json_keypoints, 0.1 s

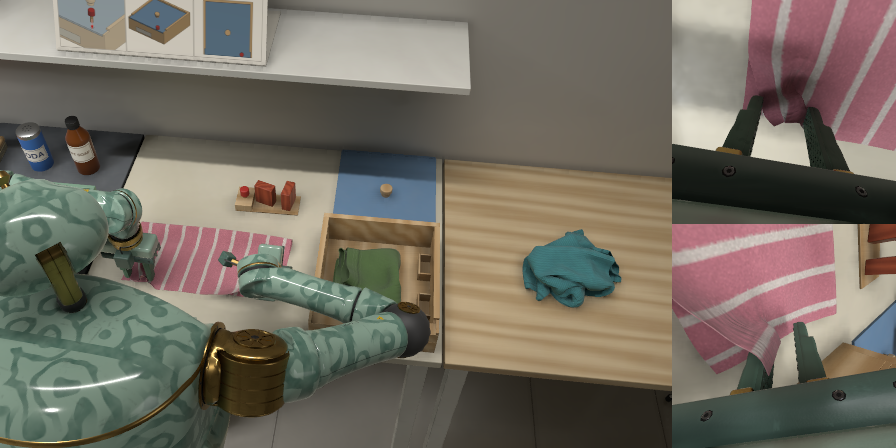R 491 -163 30, 64 4 -76, 76 3 64, 20. L 434 130 17, 1 1 -100, 3 -100 -1, 41. Base. Camera -340 -425 1213, 64 10 -77, 18 -98 2
{"right": {"points": [413.8, -167.7, 122.0, 475.8, -163.9, 17.4, 506.2, -162.7, 43.1]}, "left": {"points": [433.2, 128.7, 137.4, 435.3, 99.5, 17.1, 433.6, 160.2, 17.7]}, "base": [0.0, 0.0, 0.000]}

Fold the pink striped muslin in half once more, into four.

{"right": {"points": [413.8, -167.8, 122.0, 475.8, -164.0, 17.4, 506.2, -162.8, 43.1]}, "left": {"points": [432.9, 130.7, 137.5, 435.1, 101.8, 17.1, 433.4, 162.5, 17.8]}}
